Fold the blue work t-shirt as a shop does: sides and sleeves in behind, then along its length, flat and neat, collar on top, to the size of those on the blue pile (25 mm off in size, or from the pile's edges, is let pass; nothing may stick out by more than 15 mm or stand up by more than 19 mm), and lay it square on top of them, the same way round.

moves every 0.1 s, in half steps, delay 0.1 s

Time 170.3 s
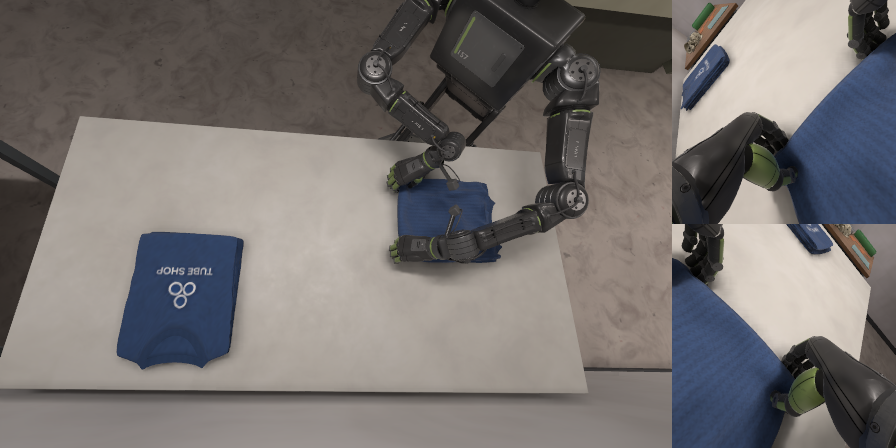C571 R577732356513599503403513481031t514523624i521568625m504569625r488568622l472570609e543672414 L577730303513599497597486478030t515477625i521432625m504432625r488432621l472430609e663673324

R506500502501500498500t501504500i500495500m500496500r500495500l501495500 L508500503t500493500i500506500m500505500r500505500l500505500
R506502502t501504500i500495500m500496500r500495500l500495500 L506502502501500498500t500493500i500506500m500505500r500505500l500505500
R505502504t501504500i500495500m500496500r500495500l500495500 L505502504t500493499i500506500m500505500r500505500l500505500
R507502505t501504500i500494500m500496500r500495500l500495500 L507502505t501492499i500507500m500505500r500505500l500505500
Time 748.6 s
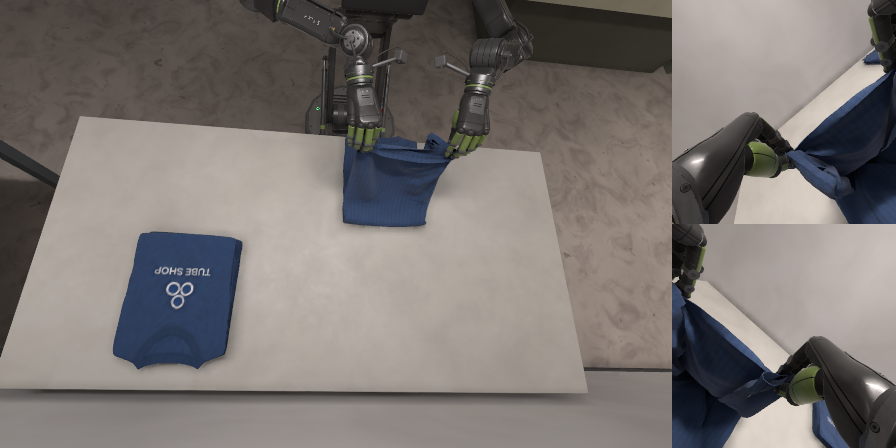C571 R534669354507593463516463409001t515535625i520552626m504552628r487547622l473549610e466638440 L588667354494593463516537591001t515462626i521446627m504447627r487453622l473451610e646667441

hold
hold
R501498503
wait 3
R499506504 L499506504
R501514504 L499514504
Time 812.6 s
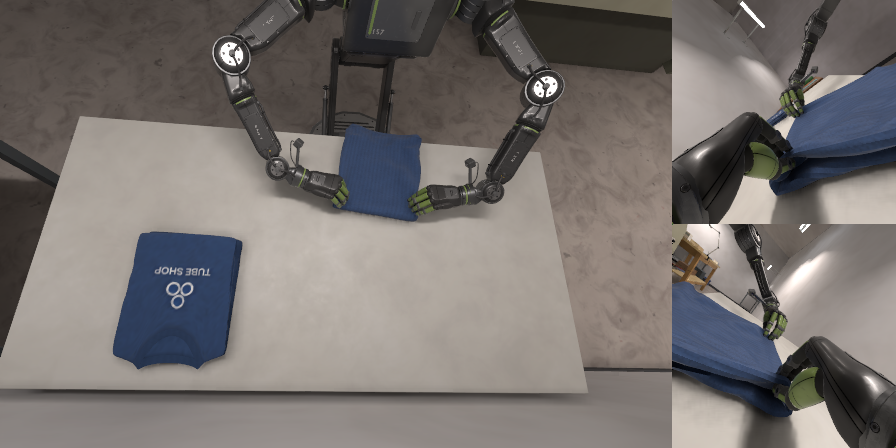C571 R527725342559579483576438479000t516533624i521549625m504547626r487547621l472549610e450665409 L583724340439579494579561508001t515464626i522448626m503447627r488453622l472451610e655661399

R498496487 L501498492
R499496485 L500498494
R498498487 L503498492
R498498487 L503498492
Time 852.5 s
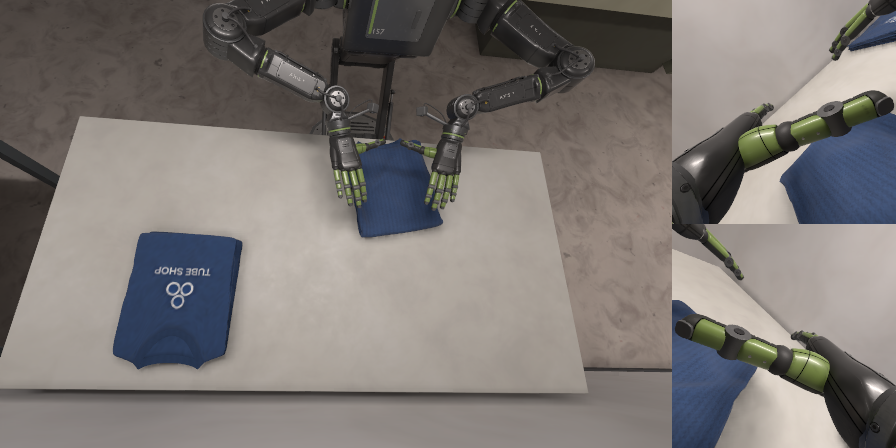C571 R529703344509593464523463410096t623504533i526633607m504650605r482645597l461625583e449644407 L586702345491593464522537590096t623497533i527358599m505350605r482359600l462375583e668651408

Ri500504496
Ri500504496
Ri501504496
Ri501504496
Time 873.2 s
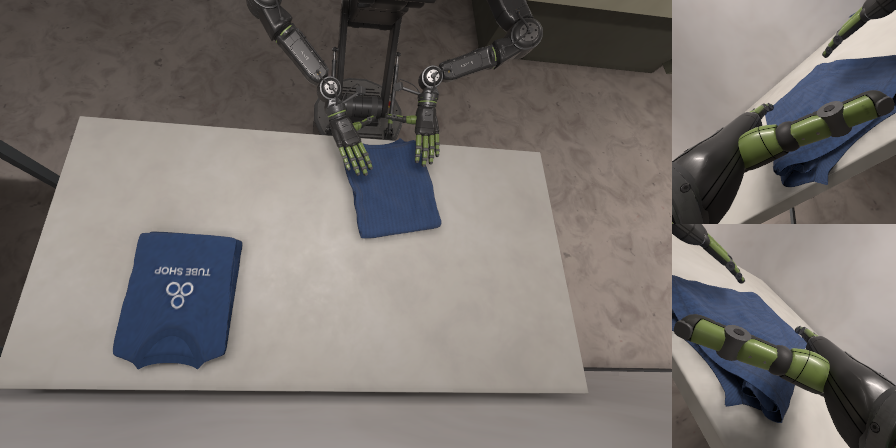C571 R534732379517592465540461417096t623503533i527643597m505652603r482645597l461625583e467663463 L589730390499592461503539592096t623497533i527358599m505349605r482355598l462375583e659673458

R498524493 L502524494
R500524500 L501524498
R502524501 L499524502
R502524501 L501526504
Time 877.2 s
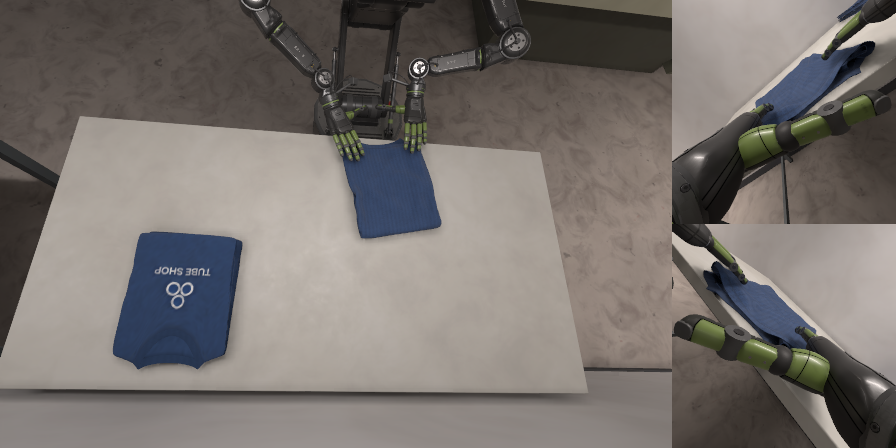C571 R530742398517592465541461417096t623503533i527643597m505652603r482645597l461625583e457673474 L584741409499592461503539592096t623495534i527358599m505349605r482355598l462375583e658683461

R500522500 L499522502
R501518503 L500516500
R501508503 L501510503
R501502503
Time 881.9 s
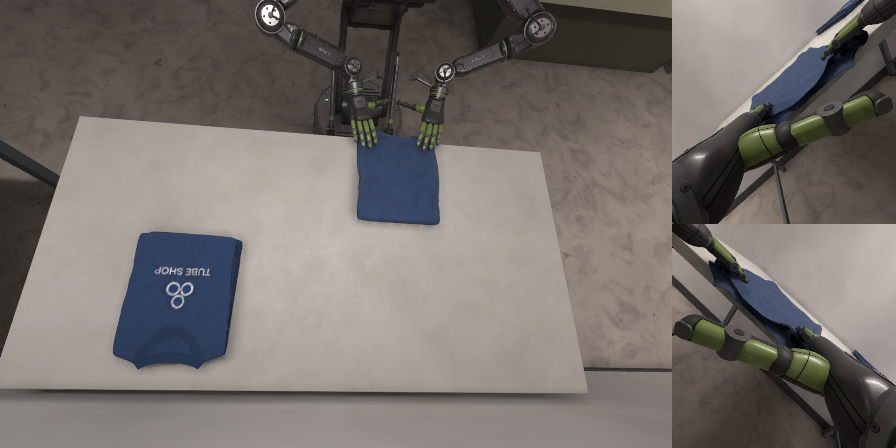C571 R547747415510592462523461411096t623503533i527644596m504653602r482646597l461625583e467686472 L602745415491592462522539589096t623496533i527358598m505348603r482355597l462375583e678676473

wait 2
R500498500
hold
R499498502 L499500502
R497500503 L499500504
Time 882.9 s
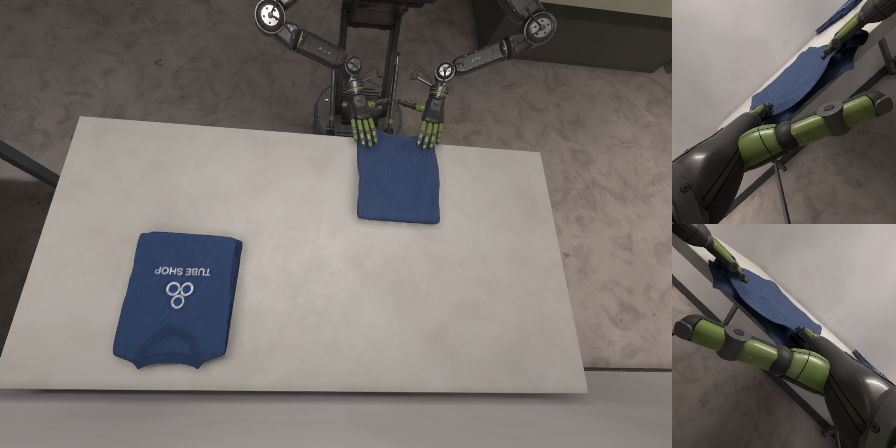C571 R547747416510592462523461411096t623503533i527644596m504653602r482646597l461625583e466686472 L601745416491592462521539589096t623496533i527358598m504348603r482355597l462375583e678677473

hold
hold
hold
R499494502 L499494502
R499488502 L499488502
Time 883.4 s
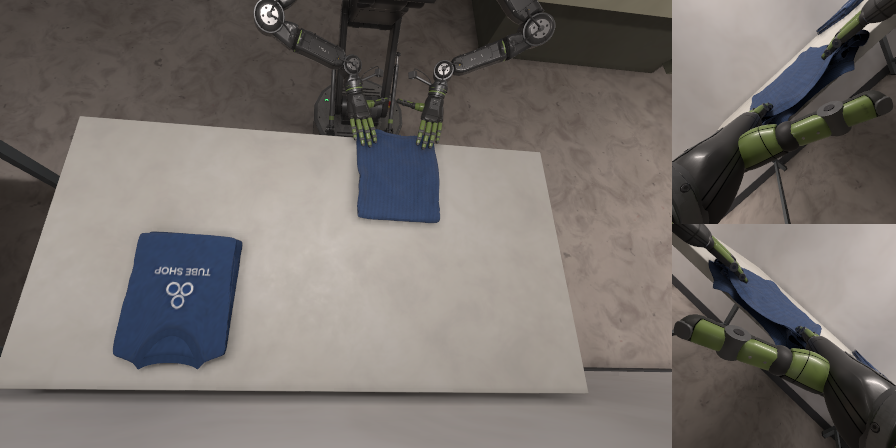C571 R546747416510592462523461411096t623503533i527644596m504653602r482646597l461625583e466686473 L601745417491592461521540589096t623496533i526358598m504348603r482355597l462375583e678677473

R499482502 L499482502e500484494
R499478502 L499478502
R500476500 L499476502
R500474500 L500474500
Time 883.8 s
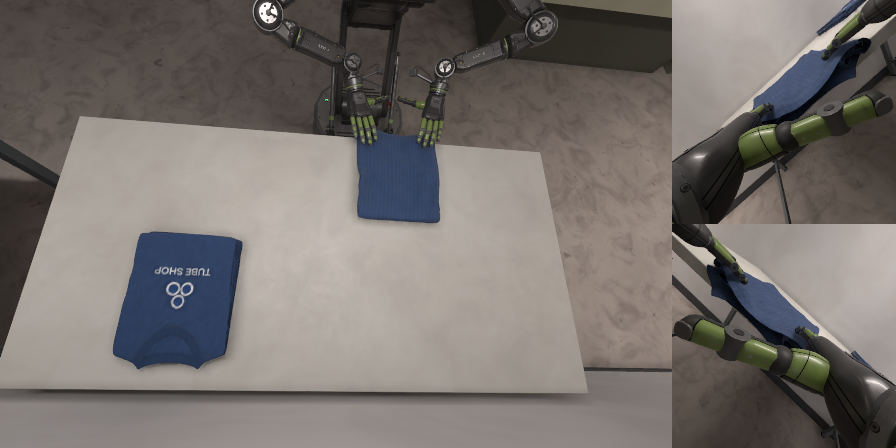C571 R546743416510592462523461411096t623503533i527643597m504652603r482645597l461625583e465684473 L601742417491592462521539590096t623496533i527358599m504349604r482355598l462375583e679674473

R499470502 L500470500
R499468502e496480492 L500470500
R499468502 L499468502
R501468504 L499466504
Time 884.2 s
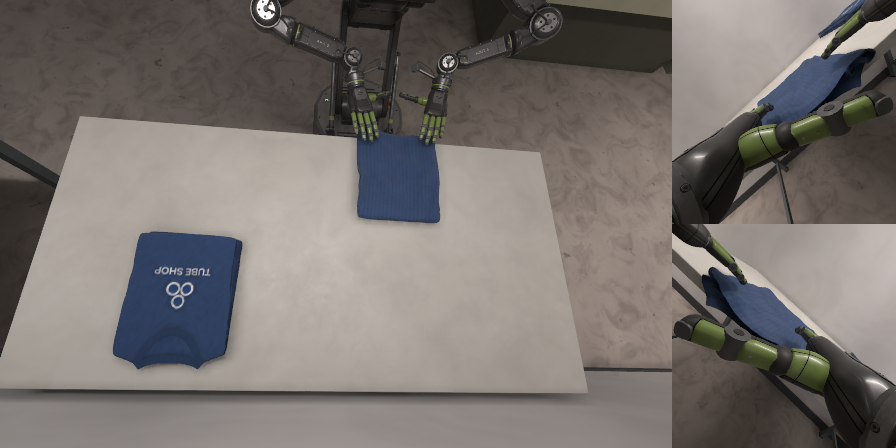C571 R546737416510592462523461411096t623503533i527643597m504652603r482645597l461625583e464680471 L601736417491592462521539590096t623496533i527358599m504349604r482355598l462375583e680671473

R499466508 L499466508
R499466510 L499466510
R499468510 L500468511e506480500
R500470511 L500470511
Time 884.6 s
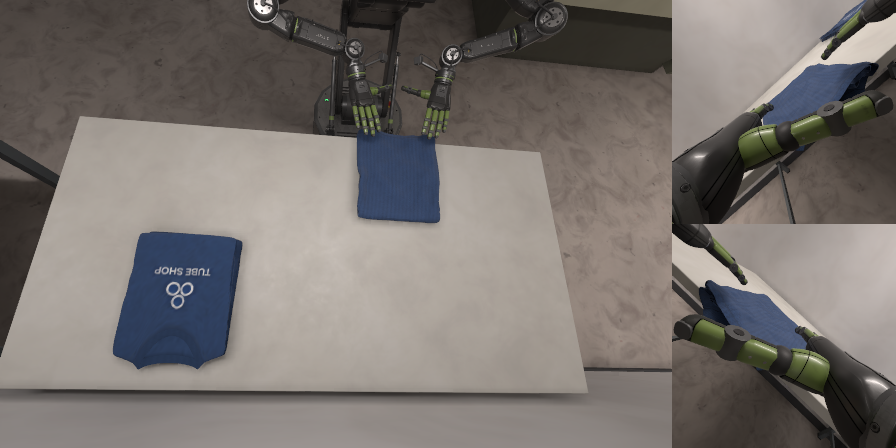C571 R546730418510592462523461411096t623503533i527643597m504652603r482645597l461625583e462677472 L601729419491592462521539590096t623496533i527358599m504349604r482355598l462375583e682667474

R500472511 L499472508
R499478508 L499478508
R500486506 L500486506
hold
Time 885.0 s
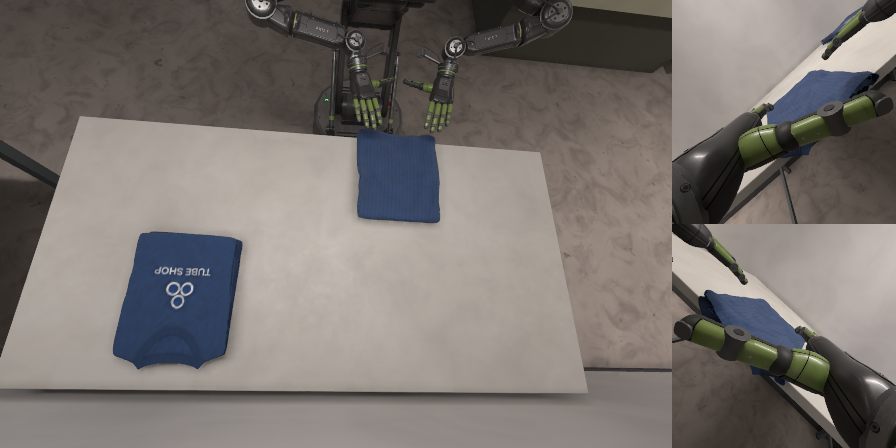C571 R546725420510592462523461411096t623503533i527643597m504652603r482645597l461625583e461676472 L601723420491592462521539590096t623496533i527358599m504349604r482355598l462375583e683665474

R499498502
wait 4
R497498501
hold
hold
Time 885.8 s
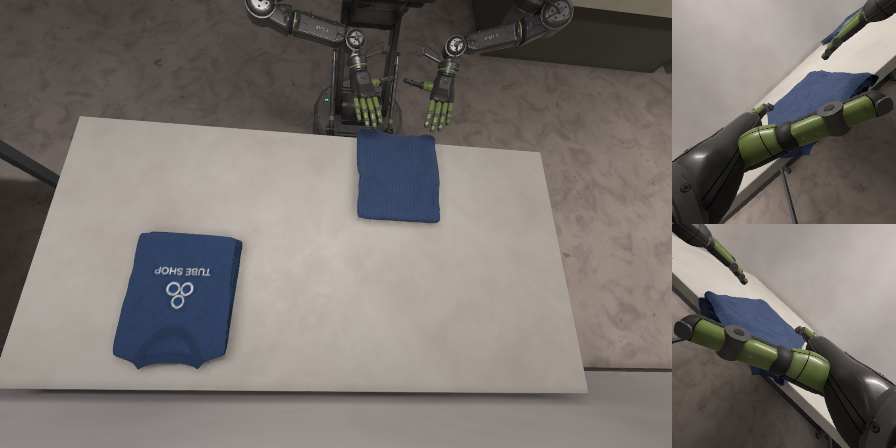C571 R546725420510592462523461411096t623503533i527643597m504652603r482645597l461625583e461676472 L601724420491592462521539590096t623496533i527358599m504349604r482355598l462375583e683665474

hold
Lt489512531i496524520m500538520r505537524l510520519
Lt468520559i494538526l510520519
Lt440518572i495531520m500534513
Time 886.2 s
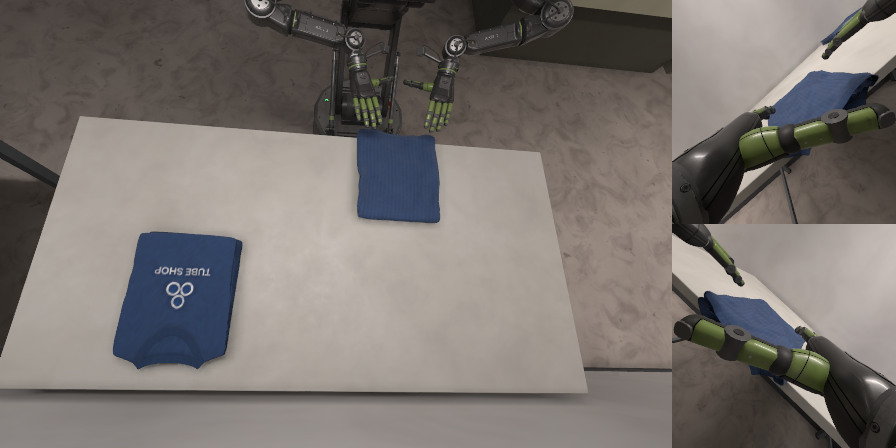C571 R546725420510592462523461411096t623503533i527643597m504652603r482645597l461625583e461676472 L601724420491592462521539590096t611509565i523379617m504379622r486384618l470390598e683665474

Lt415505557i498515507m500514503r501510503l502505504
Lt429496531
Lt458494511
hold
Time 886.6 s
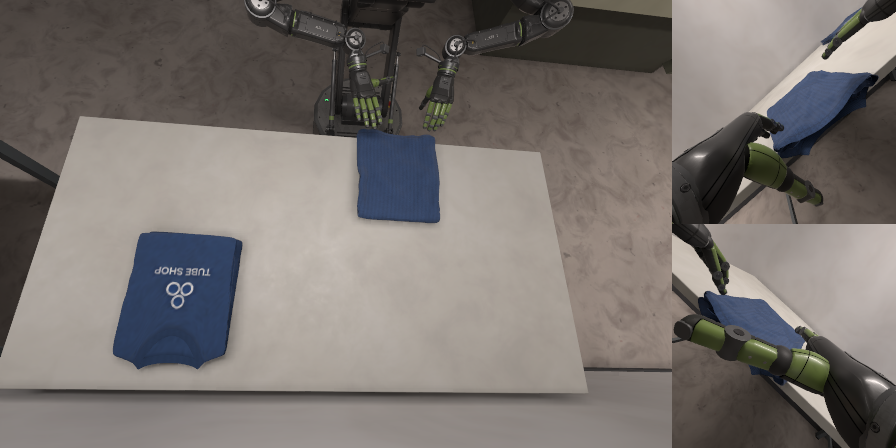C571 R546725420510592462523461411096t623503533i527643597m504652603r482645597l461625583e461676472 L601724420491592462521539590096t524514623i521397625m505393625r487394621l472398603e683665474

Lt492498500
hold
Rt491489529i496479519m500457522r505469522l509482517 Lt496500500
Rt471481558i494463528m500461522l510483517
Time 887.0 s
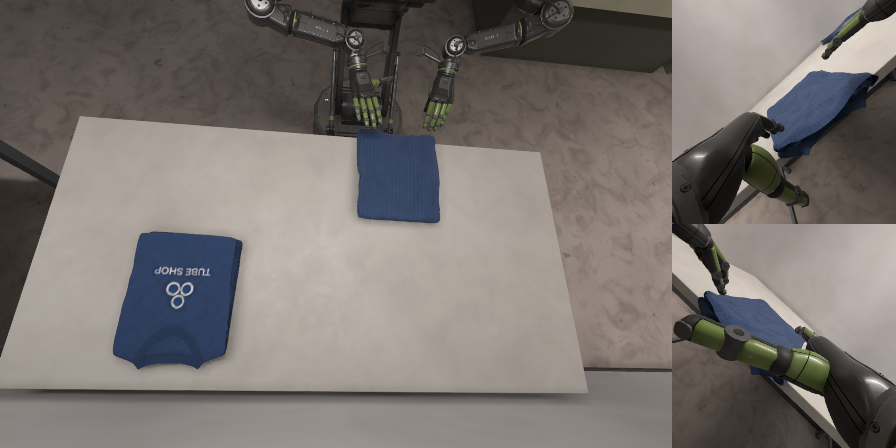C571 R546725420510592462523461411096t621500540i526639602m504642612r484638604l464621588e461676472 L601724420491592462521539590096t516512623i521398625m505393625r487394621l473399604e683665474

Rt443482571i495466523
Rt417493559i498481510m500487503r501486506
Rt423503533r500491503l502495503
Rr500494502
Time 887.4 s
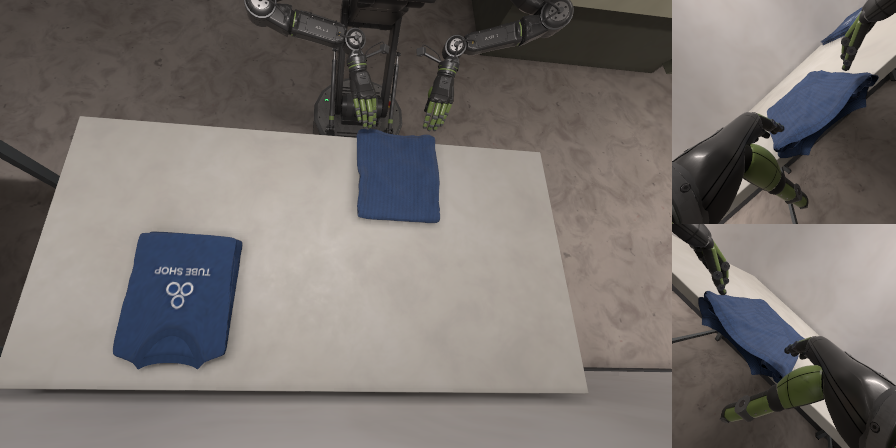C571 R546725420510592462523461411096t537483620i521606624m504608626r487609621l471607600e461676472 L601724420491592462521539590096t515513623i521398625m505393625r487394621l473399604e683665474

hold
Rt493502500l501498502
hold
R499498502497500501500 L501498503497500501500
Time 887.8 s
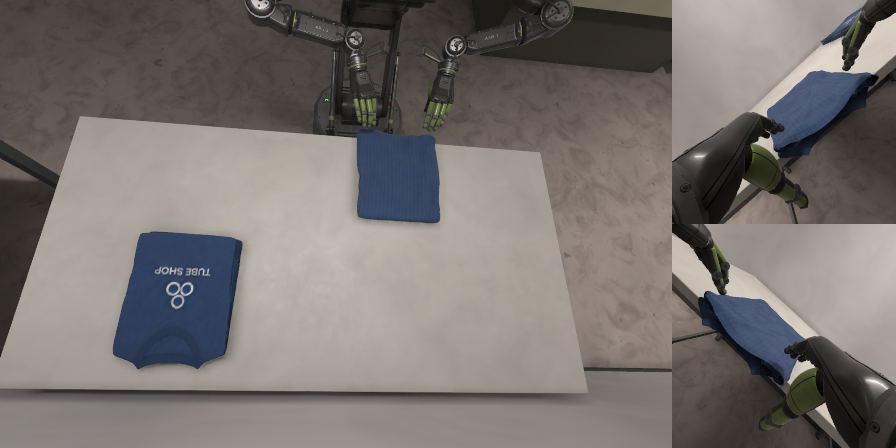C571 R546725420510592462523461411096t515488623i521606624m504607626r487607622l472603603e461676472 L601724420491592462521539590096t515513623i521398625m505393625r487394621l473399604e683665474

R499500502492500499500l500501499 L502500501493500502500
R501504503487502495500e501512504 L504504499487500502500
R499506502485502495500 L506504500484498503500
R500504500482502496500l500499501 L506504500482498504500
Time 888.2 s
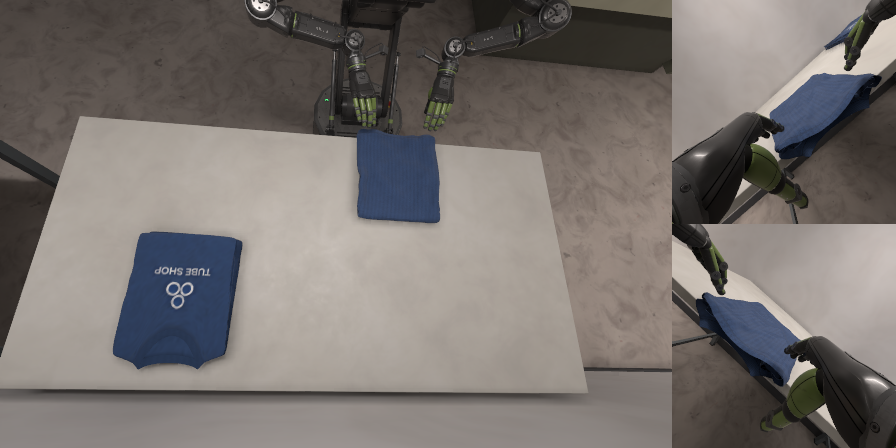C571 R546726419512588454522453415096t515488623i521606624m504607626r487607622l472604602e461678473 L601724420490588454520547586096t515513623i521398625m505393625r487394621l473399604e683668476

R498506499480502495500 L507504498479498505500
R499508497479502495500l500499501 L508508496477498505500
R498508493477502494500l500501499 L506508494477498505500
R497508490475502493500 L505508493477498505500e494524504
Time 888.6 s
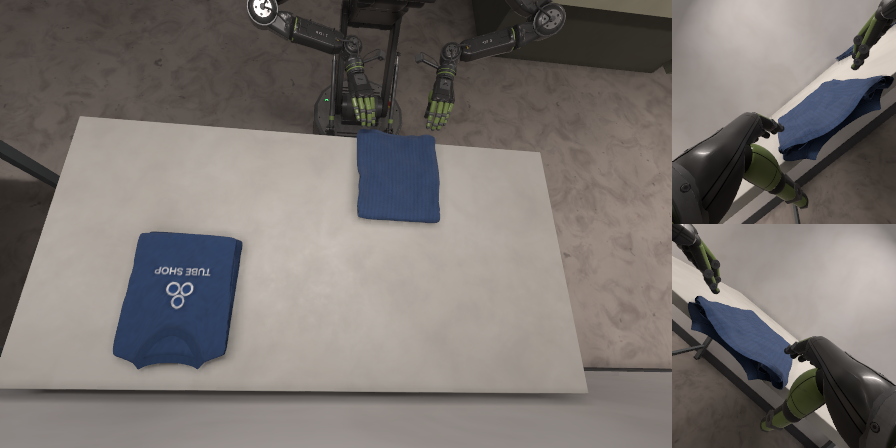C571 R546727418514579441519439423096t515488623i521606624m504607626r487607622l472603603e462684476 L603726418487579440517561577096t515513623i521398625m505393625r487394621l473399604e684674479

R497510490475502493500 L505510491475498506500e493522502
R498512489477502494500 L506510489475500506500
R499512485477502494500 L507510487477500505500
R499512478480500495500 L505510480482498504500
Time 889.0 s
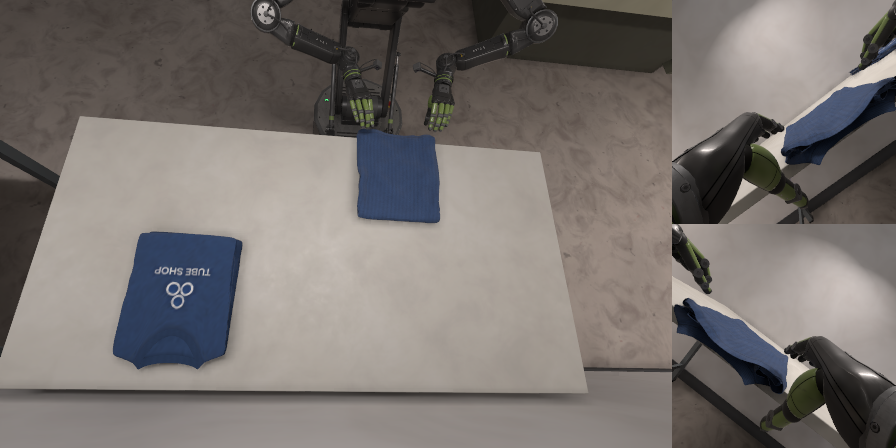C571 R545730414516566427515425435096t515488623i521606624m504607626r487607622l473601604e464690478 L604728415485566427513575565096t515513623i521398625m505393625r487394621l473399604e682679480

R500510470488500498500e514508490 L502510469487498502500
R501508462492500497500e516502484 L501508462491500501500
R502510458492500497500e518504485 L499508460493500502500
R502512465492500499500 L499508461493500502500
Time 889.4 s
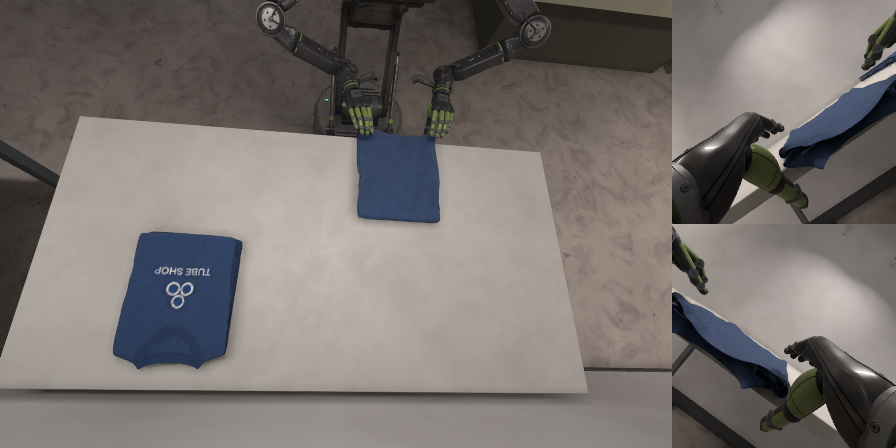C571 R546732406518560422513420441096t515488623i521606624m504607626r487607622l473601604e467692476 L604730406484560422512580559096t515513623i521398625m505393625r487394621l473399604e679682477

R500512475494500500500 L499512474494500500500
R501514485496500499500 L500514487496500501500
R499516496 L499516496
R500518500 L500520500
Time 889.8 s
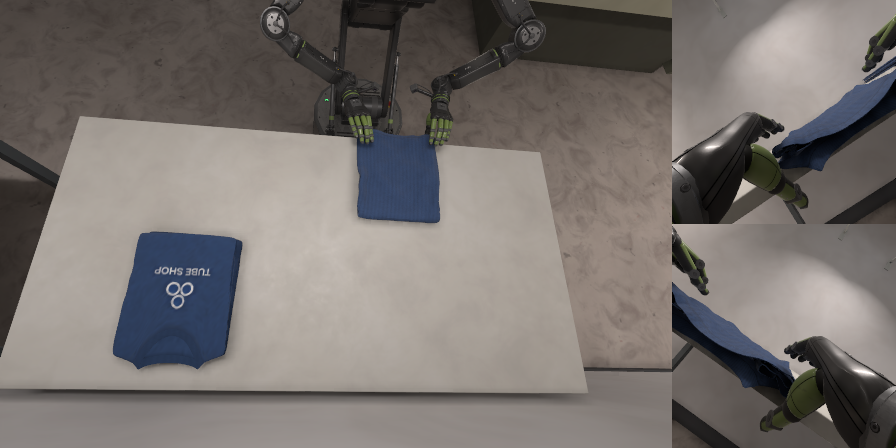C571 R546736401518557420513418444096t515488623i521606624m504607626r487607622l473601604e470694475 L604733402483557420511582556096t515513623i521398625m505393625r487394621l473399604e676685476

R500520500 L499522502
R500522500 L500524500e487508493
R500522500 L500524500
R499520502 L499522502
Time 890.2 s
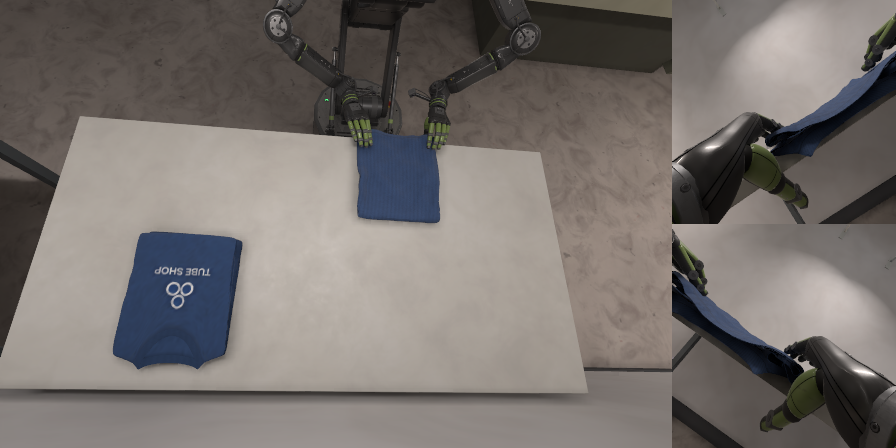C571 R546741401518557420513418444096t515488623i521606624m504607626r487607622l473601604e472696475 L604739402483557420511582556096t515513623i521398625m505393625r487394621l473399604e673687475

R499518502 L499522504
R499512502 L499514502
L499506502
Li501497499
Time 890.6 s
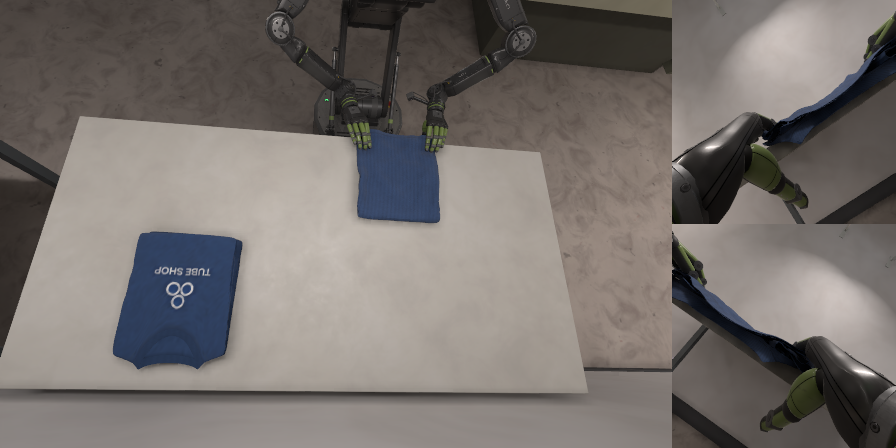C571 R546744401518557420513418444096t515488623i521606624m504607626r487607622l473602604e473697476 L604742402483557420511582556096t515513623i520395624m505393625r487394621l473399604e672689476

hold
hold
R501500504m499499499 L501500504
R499500508 L499500508i501500500m499501500
R498500512 L500498513i501501500
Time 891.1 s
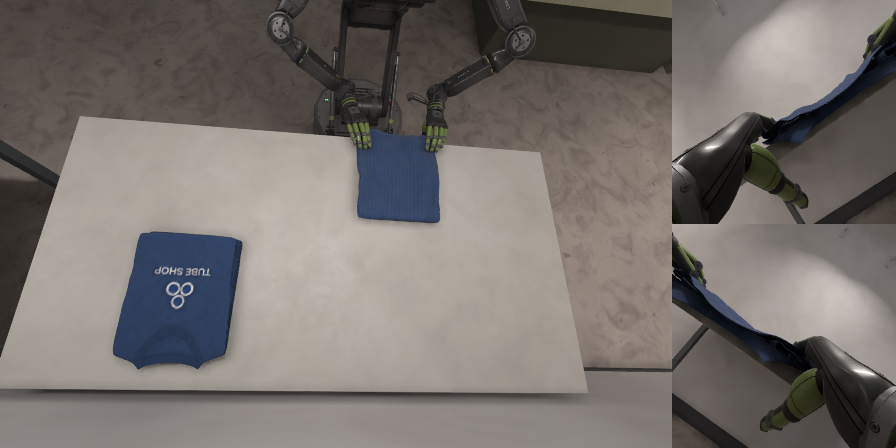C571 R546744402518557420513418444096t515488623i521607624m504607625r487607622l473602604e473698476 L604742402483557420511582556096t515512623i521393624m504393625r487394621l473399604e672690476

R499498515m500498500 L500498513
R499498515i500498501m500498501 L499498515m500501501
R499498515e498498499 L498500516
R500498517m500498501e498498499 L500500517
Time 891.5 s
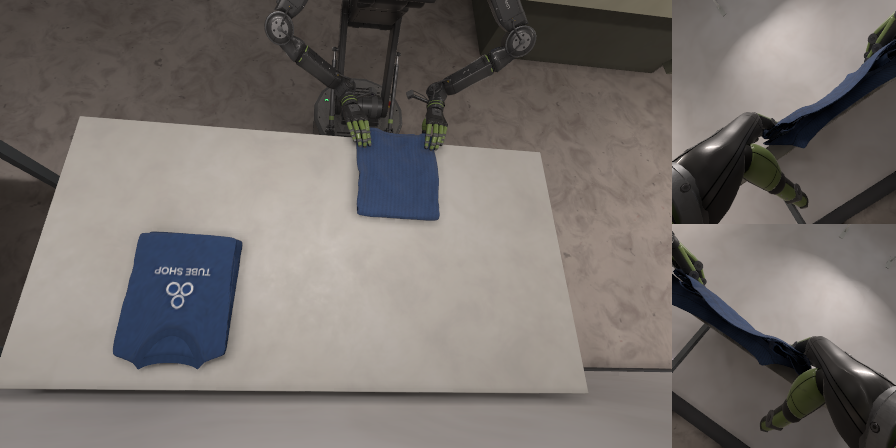C571 R546744404518557420513418444096t515488623i521607624m504607625r487607622l473602604e472698477 L604742405483557420511582556096t515512623i522394624m504394625r487394621l473399604e673690477

R501498515 L500500517
R499500515 L499500515
R499500515 L499500515i499500500
R500498513 L500500513
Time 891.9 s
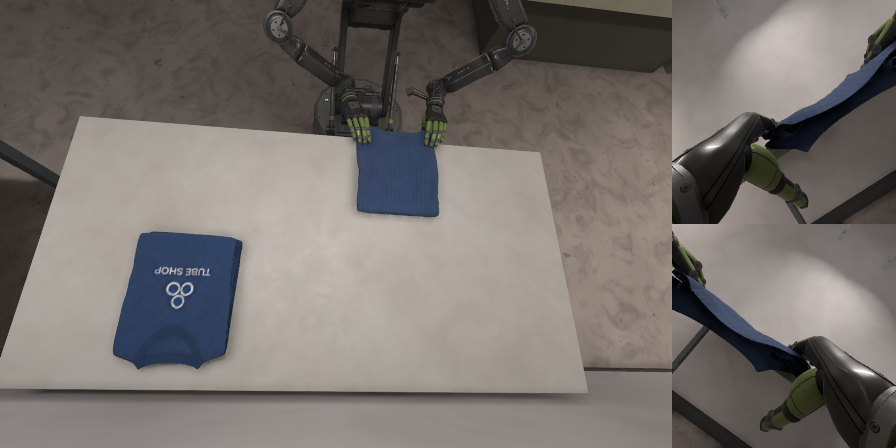C571 R546744407518557420513418444096t515488623i521606624m504607625r487607622l473602603e471698478 L604742408483557420511582556096t515512623i522395624m504394626r487394621l473399604e674690478

R499498510i499498501 L500500511
hold
Lm500500499
Rm501498500
